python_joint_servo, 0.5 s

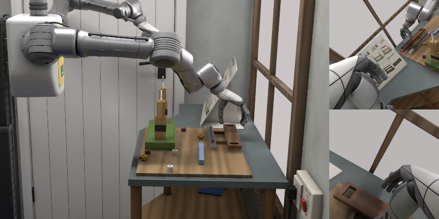R joints 87 26 -103 76 53 -52 104, 798 -5 84, 3 12 -99, 98 -20 0, 65, tips 12 10 134, 25 92 135, 6 92 136, -12 93 131. L joints 60 109 -56 132 93 -46 21, 521 402 305, 0 0 -100, -91 42 0, 59, tips 13 -13 134, 25 -89 136, 6 -89 135, -11 -89 131. Torso joints 717. Camera 232 -1849 609, 15 96 -25, 99 -15 1
right.servo_j([1.510, 0.461, -1.805, 1.324, 0.917, -0.916, 1.822])
right.gripper.move(0.065)
right.move_thumb(0.012, 0.010, 0.134)
right.move_index(0.025, 0.092, 0.135)
right.move_middle(0.006, 0.092, 0.136)
right.move_ring(-0.012, 0.093, 0.131)
left.servo_j([1.042, 1.897, -0.973, 2.306, 1.628, -0.801, 0.368])
left.gripper.move(0.059)
left.move_thumb(0.013, -0.013, 0.134)
left.move_index(0.025, -0.089, 0.136)
left.move_middle(0.006, -0.089, 0.135)
left.move_ring(-0.011, -0.089, 0.131)
torso.move(0.717)

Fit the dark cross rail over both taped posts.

right.servo_j([1.506, 0.458, -1.804, 1.323, 0.907, -0.916, 1.829])
right.gripper.move(0.066)
right.move_index(0.025, 0.091, 0.135)
right.move_middle(0.006, 0.091, 0.136)
right.move_ring(-0.012, 0.093, 0.132)
left.servo_j([1.041, 1.897, -0.973, 2.304, 1.630, -0.801, 0.366])
left.move_thumb(0.012, -0.013, 0.134)
left.move_ring(-0.011, -0.090, 0.131)
